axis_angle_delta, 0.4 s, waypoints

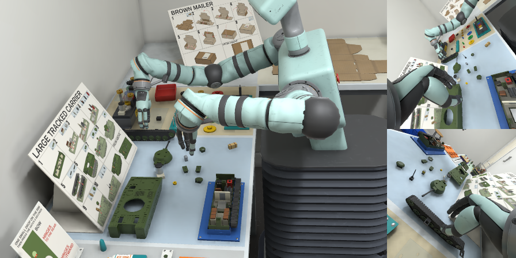R 607 5 74, 0 -1 -100, 0 100 -1, 28, tips 12 19 104, 17 59 105, 4 59 105. L 391 351 202, 0 0 -100, -53 85 0, 26, tips 12 -20 104, 18 -59 106, 4 -59 105. Base. Camera 160 1417 919, 17 -84 -52, -99 -14 -9

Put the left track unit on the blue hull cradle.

right position: -0.2 -0.5 -3.2; rotation: 0.95 -0.33 0.01 0.4; gripper: 2.8; thumb: 0.0 -0.1 0.0; index: 0.0 0.0 0.0; middle: 0.0 0.0 0.0
left position: 0.0 0.0 0.0; gripper: 2.6; thumb: 0.0 0.0 0.0; index: 0.0 0.0 0.0; middle: 0.0 0.0 0.0
base: 0.0 0.0 0.0
